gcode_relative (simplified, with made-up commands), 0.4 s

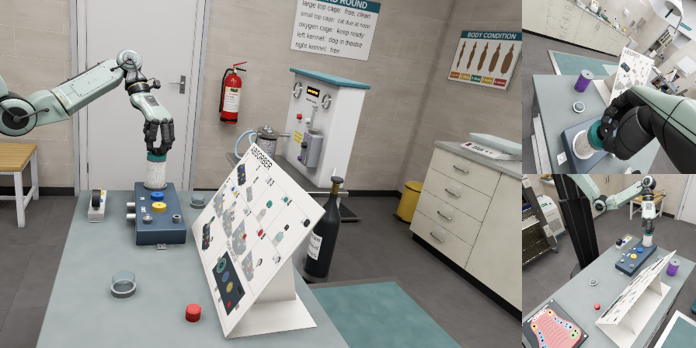R 460 439 177, 1 0 -100, 94 -34 1, 21, tips 10 35 147, 32 75 149, 8 74 149, -14 51 68. Base. Camera 1038 -527 524, -23 92 -33, 95 29 15

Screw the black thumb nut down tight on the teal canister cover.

G91 G1 X0.0 Y0.0 Z0.0 A0.0 B0.0 C0.0 S22.3
M100 (thumb) -25.5 -33.6 12.5
M100 (index) 3.9 16.5 6.0
M100 (middle) -0.2 13.6 6.1
